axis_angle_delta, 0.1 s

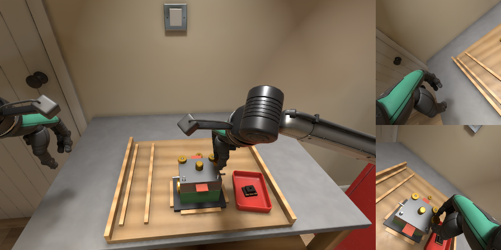R 467 -114 158, 1 1 -100, 100 0 1, 9, tips 15 30 124, 15 62 126, 7 45 63, -10 42 56, -22 42 51. L 482 256 186, 0 0 -100, -100 -1 0, 35, tips 15 -22 125, 24 -72 126, 7 -72 126, -10 -41 66, -21 -39 59. Base. Camera 151 -8 485, 82 -8 -57, -9 -100 1

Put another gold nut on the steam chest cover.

right position: -2.0 0.1 -0.3; rotation: -0.13 0.99 0.03 0.6; gripper: 0.0; thumb: 0.1 1.2 -0.4; index: 0.2 -1.3 -0.4; middle: 0.0 0.0 0.0; ring: 0.0 0.0 0.0; little: 0.0 0.0 0.0
left position: 0.0 0.0 0.0; gripper: 3.5; thumb: 0.0 0.0 0.0; index: 0.0 0.0 0.0; middle: 0.0 0.0 0.0; ring: 0.0 0.0 0.0; little: 0.0 0.0 -0.1
base: 0.0 0.0 0.0
